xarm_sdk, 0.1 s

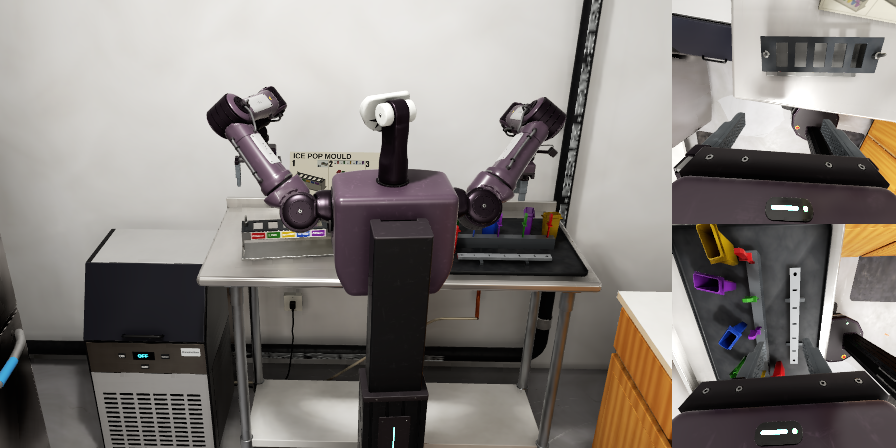R 463 -486 240, 3 0 -100, -100 3 -3, 52. L 454 348 300, 2 2 -100, -3 -100 -2, 110. Base. Camera -1503 226 1067, 90 -6 -42, -6 -100 0
right.set_servo_cartesian([462.5, -485.9, 239.5, -178.5, 0.1, -91.4])
right.set_gripper_position(406)
left.set_servo_cartesian([453.9, 348.0, 300.0, -178.7, -1.3, -1.6])
left.set_gripper_position(850)
base.move(0.0, 0.0, 0.0)

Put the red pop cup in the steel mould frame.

right.set_servo_cartesian([460.7, -482.4, 237.6, -179.2, -0.4, -91.2])
left.set_servo_cartesian([453.3, 353.2, 297.4, -179.0, -1.5, -1.1])
base.move(-24.3, 26.0, 6.4)
